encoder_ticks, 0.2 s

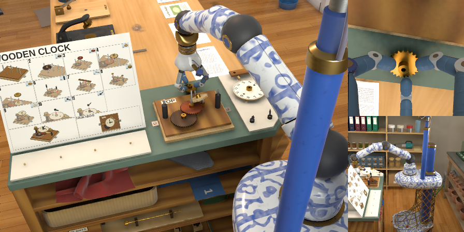R joints -20 52 -13 64 11 64 -59, 638 132 926, 0 -1 -100, 40 92 -1, 32, tips 0 -24 132, 20 12 133, -20 12 132. Torso joints 548. Base. Camera -460 483 1788, 73 -19 -65, -29 -95 -5
1823,2644,1902,2782,2170,2781,1376,32,0,-24,132,20,12,133,-20,12,132,548,0,0,2048

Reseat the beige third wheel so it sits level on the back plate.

1818,2635,1897,2774,2165,2801,1387,32,0,-24,132,20,12,133,-20,12,132,548,0,0,2048
